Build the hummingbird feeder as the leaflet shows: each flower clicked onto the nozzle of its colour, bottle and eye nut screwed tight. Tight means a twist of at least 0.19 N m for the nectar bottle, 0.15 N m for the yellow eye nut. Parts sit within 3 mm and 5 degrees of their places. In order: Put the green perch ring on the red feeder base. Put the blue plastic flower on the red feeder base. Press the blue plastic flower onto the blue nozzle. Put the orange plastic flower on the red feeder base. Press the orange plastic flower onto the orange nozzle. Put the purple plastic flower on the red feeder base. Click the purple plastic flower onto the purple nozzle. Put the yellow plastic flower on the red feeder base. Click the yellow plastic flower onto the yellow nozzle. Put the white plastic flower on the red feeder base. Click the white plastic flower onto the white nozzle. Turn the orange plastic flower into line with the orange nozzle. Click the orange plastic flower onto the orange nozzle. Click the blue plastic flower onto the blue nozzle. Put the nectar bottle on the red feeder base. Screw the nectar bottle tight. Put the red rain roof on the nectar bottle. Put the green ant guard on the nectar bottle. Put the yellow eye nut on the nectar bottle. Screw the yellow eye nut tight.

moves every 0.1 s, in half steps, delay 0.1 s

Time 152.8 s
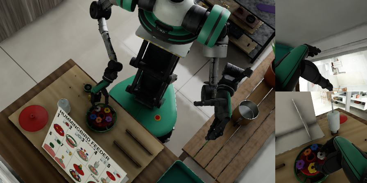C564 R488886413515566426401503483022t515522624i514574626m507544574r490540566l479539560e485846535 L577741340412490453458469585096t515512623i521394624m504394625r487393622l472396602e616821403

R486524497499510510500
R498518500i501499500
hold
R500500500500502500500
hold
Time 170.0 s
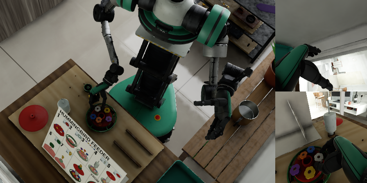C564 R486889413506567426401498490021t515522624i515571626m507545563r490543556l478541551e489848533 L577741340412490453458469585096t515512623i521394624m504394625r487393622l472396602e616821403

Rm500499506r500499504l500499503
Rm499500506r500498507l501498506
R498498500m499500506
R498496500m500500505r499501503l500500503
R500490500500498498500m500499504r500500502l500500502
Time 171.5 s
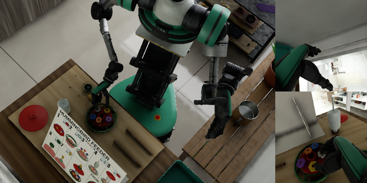C564 R491887413518565426402505481021t515522624i517571625m506543574r490540566l478539559e486847535 L577741341412490453458469586096t515512623i521394624m504394625r487393622l472396602e616821403

R502494504i498501500
R492488503502502498500i497501500
R474494497499508506500
R470508497499512510500i499500500
R480520498499512510500i501500500
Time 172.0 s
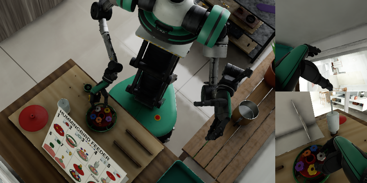C564 R487887413512566426401502485022t515521624i514573625m506543574r490540566l478539559e487847534 L577741340412490453458469585096t515512623i521394624m504394625r487393622l472396602e616821403

R492520499499510508500
R498512500
hold
R500500500
hold
Rt500505500i500495500
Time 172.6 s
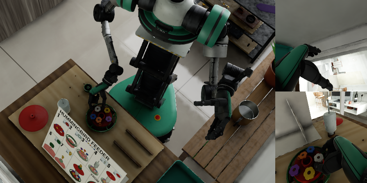C564 R486890413507566426401499490022t515521624i515573625m506543574r490540566l478539559e489848533 L577741340412490453458469585096t515512623i521394624m504394625r487393622l472396602e616821403

hold
Rt500505500i500495500
Rt500499500i500495500
Ri500495500
Rt500506499i500496499
Rt501514497i501491497m500500497r500500498l501500498
Rt502520495i502486495r500500497
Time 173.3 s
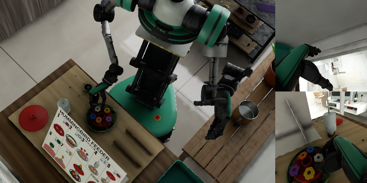C564 R486890413507566426401499490016t515524625i515566626m506543574r490540566l478539559e489848533 L577741340412490453458469585096t515512623i521394624m504394625r487393622l472396602e616821403

R500498500i502485495m500500497r500500497l501500497
R498494500t502518495i502484495m500500497r500500497
R498492500m500500497r500500497l500500498
Rm500500497r500500497l500500498
R500496500m500500497r500500497l500501498
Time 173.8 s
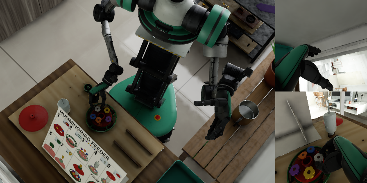C564 R486889413507566426401499490014t515526624i515566625m507543569r490540561l479540555e489848533 L577741340412490453458469585096t515512623i521394624m504394625r487393622l472396602e616821403

hold
Rm500500497r500501497l500501498
Rt501514497i502488497r500501498
R500500502t500505499i500496499m500500501r500500501l500499500
R500502502t500499500i500501500l500499501
Rt500499500i500501500
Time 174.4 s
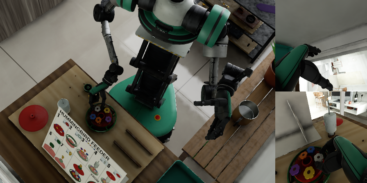C564 R486889413507566426401499490014t515526624i515566625m507543565r490540558l478541552e489848533 L577741340412490453458469585096t515512623i521394624m504394625r487393622l472396602e616821403

R500502502t500498500i500502500
R500498504t500498500i500502500e490494503
R499492508500498500500t501495500i500505500m500500501r500500501l500500501e487492507
R498472516i500505500m500500502r500500503l500500502e482488518
R496454522502494498500i500504500m500500505r500500504
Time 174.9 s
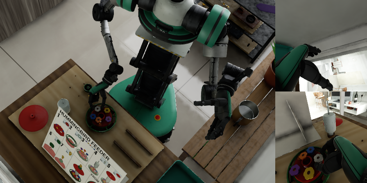C564 R486888414507566426401499489022t515521625i515571625m507543567r490540560l478540554e487847535 L577741340412490453458469585096t515512623i521394624m504394625r487393622l472396602e616821403

R496442502508476499500t500499500m500500506r500500504l500500502
R496440476516456498500i500501500r500501503
R496454457520446500500r500500502l500500502
R497474451522444500500e420444452
R499488450522442502500l500500502
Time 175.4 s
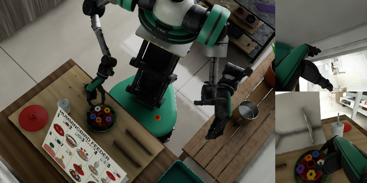C564 R486875411529574439409502459025t515519625i515575625m507543573r491540565l478540557e470836531 L577741340412490453458469585096t515512623i521394624m504394625r487393622l472396602e616821403

R499494452522442504500r499500501l501499502
R501508452521442506500m500500501
R499520452521444508500
R500528456517452508500
R499530466513464507500
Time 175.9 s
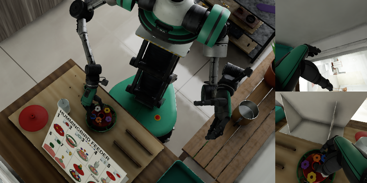C564 R487877400546584471436509424025t515519625i515575625m507543574r490540566l479539559e462828517 L577741340412490453458469585096t515512623i521394624m504394625r487393622l472396602e616821403

R500520482506478505500
R501506494
R500500500500500500500
hold
R500502500
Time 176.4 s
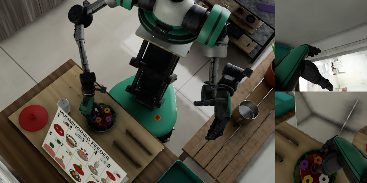C564 R487881396547587484450512414025t515519625i515575625m507543574r490540566l479539559e461827509 L577741340412490453458469585096t515512623i521394624m504394625r487393622l472396602e616821403

R500520500504502498500
R502536500506504497500
R502538500
R500530500
R500516500
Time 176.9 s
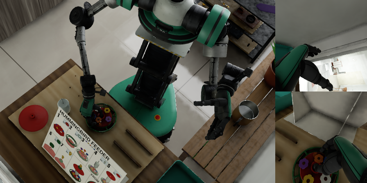C564 R487888396548587486449515416025t515519625i515575625m507543574r490540566l479539559e464829507 L577741340412490453458469585096t515512623i521394624m504394625r487393622l472396602e616821403

hold
hold
Rt500503500i500498500
Rt500505500i500495500
R500502500t500505500
Rt500505500i500495500
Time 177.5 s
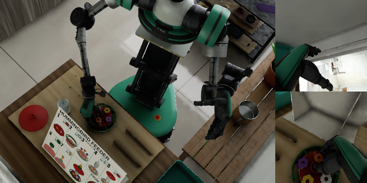C564 R487889396548587486449515416020t515522625i515572625m507543574r490540566l479539559e464830507 L577741340412490453458469585096t515512623i521394624m504394625r487393622l472396602e616821403

R500500500t500505500i500495500
Rt500505500i500495500
Rt500502499i501498499
Rt500509498i501491498m500500498r500501498l500500499
Rt501515496i502485496m500500497r500500497l501500497
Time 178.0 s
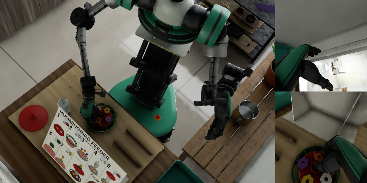C564 R487890396548587486449515416015t515525625i515568626m507543574r490540566l479539559e464830507 L577741340412490453458469585096t515512623i521394624m504394625r487393622l472396602e616821403

Rt501517495i502484495m500500497
Rt501518495i502483495m500500497r500500497l501501497
Rm500500497r500500497
Rm500500497l500500498
Rm500500497r500500497l500500498
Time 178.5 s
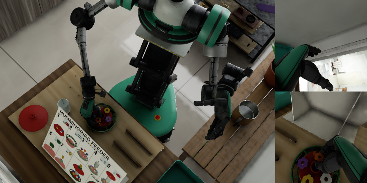C564 R487890396548587486448515416013t515527624i515567625m507544569r490540561l479540555e464830507 L577741340412490453458469585096t515512623i521394624m504394625r487393622l472396602e616821403

hold
Rm500500497r500501497l500501498
hold
Rm500500497r500501498l500501498
hold
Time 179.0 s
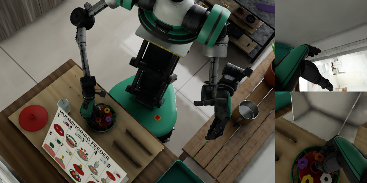C564 R487890396548587486448515416013t515527624i515567625m507544565r490541558l478541552e464830507 L577741340412490453458469585096t515512623i521394624m504394625r487393622l472396602e616821403

hold
R500486500m500501499r500501499l500501499
R500474500500504500500
R502472500500516502500
R504480500498528502500r500502499
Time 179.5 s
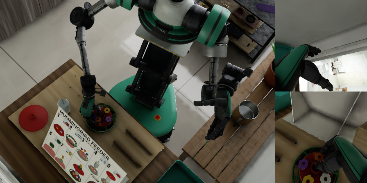C564 R487886396547587484444514418014t515527624i515567625m507545563r490542556l478542551e463829508 L577741340412490453458469585096t515512623i521394624m504394625r487393622l472396602e616821403

R506488499496538504500e513518509
R508496499495544506500
R508500499495548506500
R506498497495548506500
R506498497497548506500
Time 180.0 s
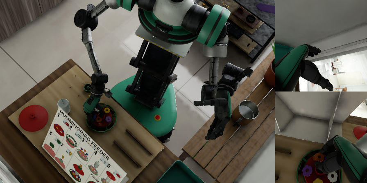C564 R488884395535587466419510442014t515527624i515567625m507545563r490543556l478542550e468835509 L577741340412490453458469585096t515512623i521394624m504394625r487393622l472396602e616821403

R508500497497548506500
R508500497497548508500
R509500495499548508500e546524462
R511500495499548508500e547520456
R509500495499548508500e551516453
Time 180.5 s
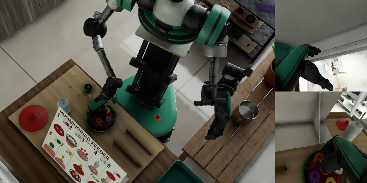C564 R489884394510587453401504485014t515527624i515567625m507545563r490543556l478542550e482844501 L577741340412490453458469585096t515512623i521394624m504394625r487393622l472396602e616821403

R509500495501544506500
R509500495502536504500
R504502496502520504500
hold
R500500502500502500500
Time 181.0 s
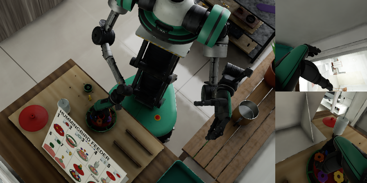C564 R490884392495588453401500511014t515527624i515567625m507545563r490543556l478542550e490845494 L577741340412490453458469585096t515512623i521394624m504394625r487393622l472396602e616821403

hold
hold
R502512498502500500500
R502524496504500500500
R502526498
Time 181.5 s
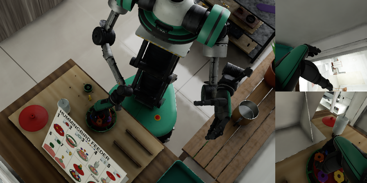C564 R490887392495588453401500512014t515527624i515567625m507545563r490543556l478542550e491846493 L577741340412490453458469585096t515512623i521394624m504394625r487393622l472396602e616821403

R502520500
R500512502
hold
hold
R500500500
Rt502513497i502488497
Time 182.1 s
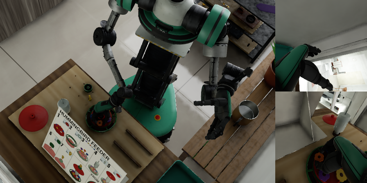C564 R490890392495589454401500512014t515527624i515567625m507545563r490543556l478542550e492846493 L577741340412490453458469585096t515512623i521394624m504394625r487393622l472396602e616821403

Rt501504499i501496499
Rt500499500i500501500
Rt499499500i500501500
Rt499498500i500501500
Rt500498500i500502500
Rt500497500i500503500
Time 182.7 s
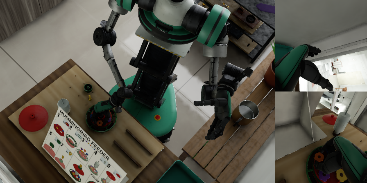C564 R490890392495589454401500512017t515525624i515569625m507545563r490543556l478542550e492846493 L577741340412490453458469585096t515512623i521394624m504394625r487393622l472396602e616821403

Ri500502500m500500501
R500498500m500499505r500499502l500499501
Rm500498507r500498506l501498505
Ri500501500m499499507r500498504l501497505
R500496500m499500506r500498506l501499506
R500494500500498500500r500499505
